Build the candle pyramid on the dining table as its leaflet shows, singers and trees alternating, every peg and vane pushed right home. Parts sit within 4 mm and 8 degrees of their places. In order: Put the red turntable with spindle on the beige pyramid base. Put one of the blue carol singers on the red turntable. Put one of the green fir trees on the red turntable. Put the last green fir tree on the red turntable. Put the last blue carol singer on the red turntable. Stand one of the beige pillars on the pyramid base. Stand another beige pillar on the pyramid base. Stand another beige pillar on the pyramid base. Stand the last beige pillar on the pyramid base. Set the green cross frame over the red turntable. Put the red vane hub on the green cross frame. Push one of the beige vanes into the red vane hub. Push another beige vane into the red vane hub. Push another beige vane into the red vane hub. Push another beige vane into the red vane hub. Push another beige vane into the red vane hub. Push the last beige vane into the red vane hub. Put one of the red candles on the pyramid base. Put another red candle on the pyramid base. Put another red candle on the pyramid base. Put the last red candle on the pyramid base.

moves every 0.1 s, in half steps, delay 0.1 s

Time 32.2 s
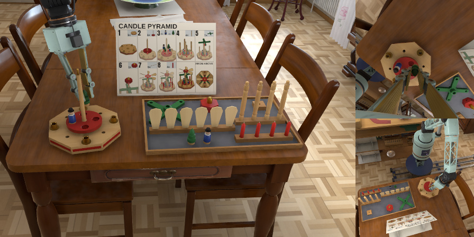C534 R426666519521596483568498573023e407503448

R493526487
R499516494
hold
hold
hold
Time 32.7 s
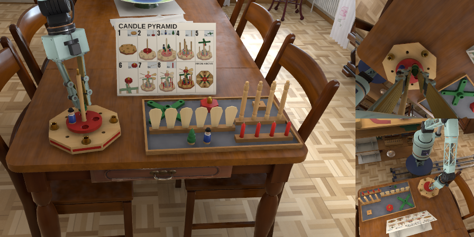C534 R425670516519597482569500572023e407504449

R500504500498500499500
R500508500
R500514500
R500516500
R500516500
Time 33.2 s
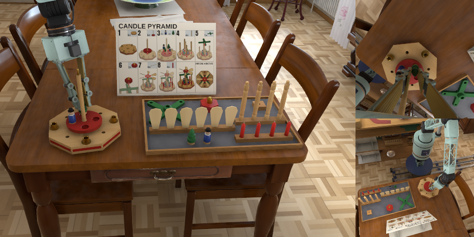C534 R425673516519596482569500572023e407506450

R500512500
hold
hold
hold
R500502500500500500518
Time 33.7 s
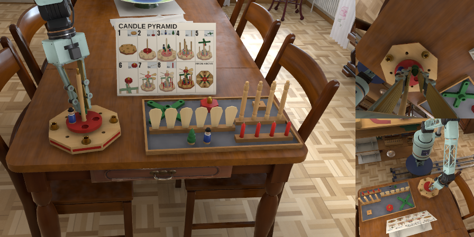C534 R425674516519596482569500572023e407507451

hold
hold
hold
hold
hold
R498482503
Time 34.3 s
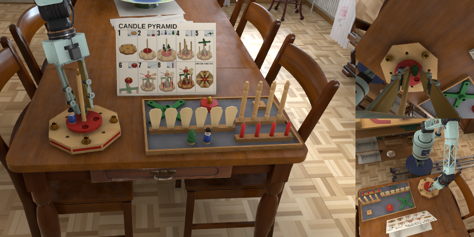C534 R425674516519596482569500572041e407507451

R492466507
R490446510
R492442517
R504438531500498500500
R524444544500496500500
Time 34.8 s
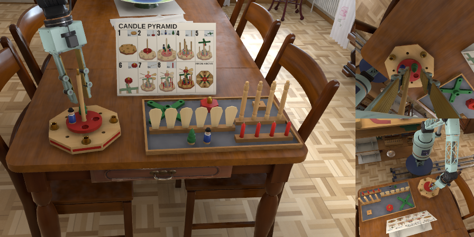C534 R423663519520596482569499572041e406503447

R556456545497492500500
R584464533497486500506
R603478508500478500500
R610484480501472498500
R612490461501470498500
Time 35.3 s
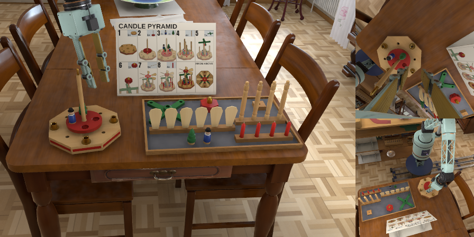C534 R444653526521597485557501582047e416501444

R608494451501468498500
R606498441501468498500
R601500437501468498500
R599504436500468497500
R599506436500468497500
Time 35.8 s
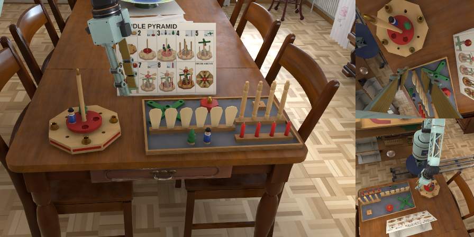C534 R468653513523597491535500594047e427494435

R601510437500470497500
R603512438500470497500
R602518443500468497500
R602524448500468497500
R604534455500472497500
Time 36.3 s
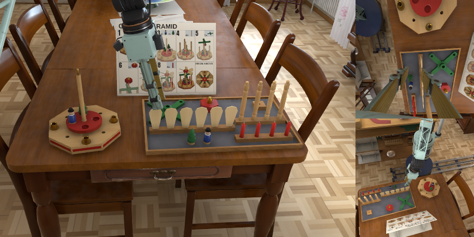C534 R495656498525597499506499600047e440490424

R601542466498476499500
R591554478500482497500
R574558490500488497500
R547550496
R524536501
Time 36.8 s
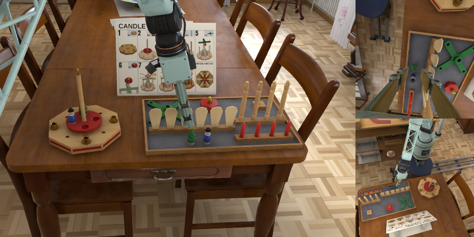C534 R518669493524597503489500599047e459497425

R507518501501500496500
hold
hold
R500500500
R500502500
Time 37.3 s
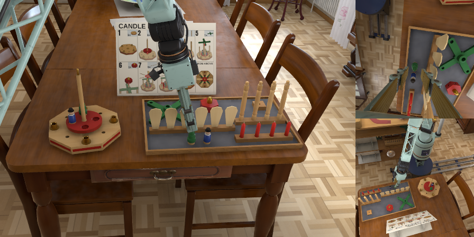C534 R519671493525597503489499599047e459498426

R501510498498500499500
R503518500
R506532499
R510538500
R512542502
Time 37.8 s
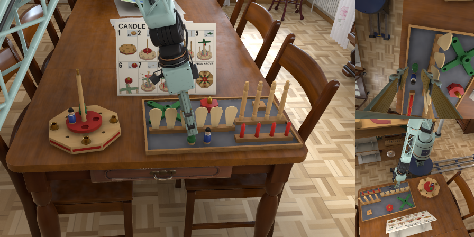C534 R520677492526597502489500599047e462501430

R509534502
R506526499
R504518501
hold
hold
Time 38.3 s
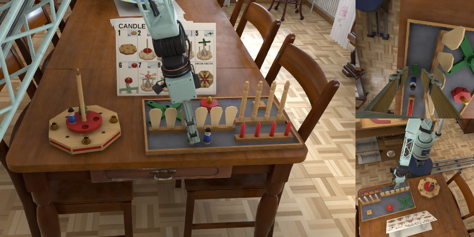C534 R522683493526597503489500599047e464505433

R500500500501498498466
R500500500
R500500500500500500500
hold
R500500500
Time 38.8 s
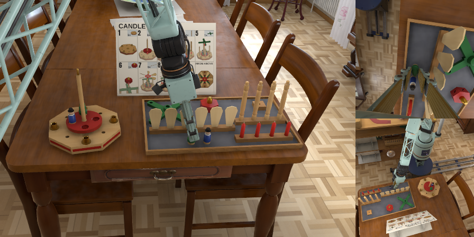C534 R522683493526596503488500599024e464505433

hold
hold
hold
R500484500
R494464501498498499500
R479434504500490500500
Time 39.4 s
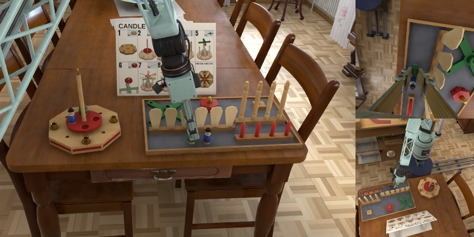C534 R522680493526596503488500599023e463503431

R461414507500480500500
R440404508499462502500
R423410510499446502500
R416426510498438503500
R414438508498436503500
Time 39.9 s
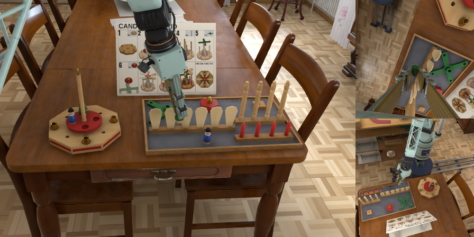C534 R508660495526596511458501591023e451490420

R414450508498438503500
R408458506499438504500
R407466505498438506500
R404474505498438506500
R402484504498438506500
